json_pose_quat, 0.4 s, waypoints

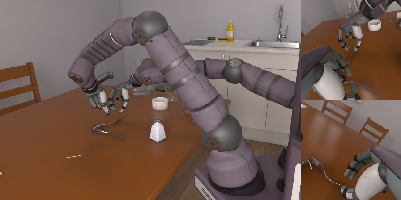R 677 377 79, 2 23 -97, 75 64 17, 20, tips 15 24 140, 23 59 140, 6 60 140, -9 32 70, -22 32 63. L 524 441 117, -7 -34 -94, -99 17 2, 5, tips 16 -27 122, 16 -58 123, 7 -35 80, -9 -32 70, -22 -32 63. Camera -632 621 540, 91 -28 -30, -30 -95 -3
{"right": {"position": [0.677, 0.377, 0.079], "rotation": [0.039, -0.411, -0.904, -0.112], "gripper": 0.020, "thumb": [0.015, 0.024, 0.140], "index": [0.023, 0.059, 0.140], "middle": [0.006, 0.060, 0.140], "ring": [-0.009, 0.032, 0.070], "little": [-0.022, 0.032, 0.063]}, "left": {"position": [0.524, 0.441, 0.117], "rotation": [0.138, 0.637, -0.751, 0.106], "gripper": 0.005, "thumb": [0.016, -0.027, 0.122], "index": [0.016, -0.058, 0.123], "middle": [0.007, -0.035, 0.080], "ring": [-0.009, -0.032, 0.070], "little": [-0.022, -0.032, 0.063]}}

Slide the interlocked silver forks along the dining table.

{"right": {"position": [0.692, 0.390, 0.070], "rotation": [0.004, -0.403, -0.910, -0.102], "gripper": 0.021, "thumb": [0.015, 0.024, 0.139], "index": [0.024, 0.059, 0.141], "middle": [0.006, 0.059, 0.141], "ring": [-0.009, 0.032, 0.071]}, "left": {"position": [0.531, 0.428, 0.122], "rotation": [0.145, 0.633, -0.752, 0.111], "ring": [-0.009, -0.032, 0.071]}}
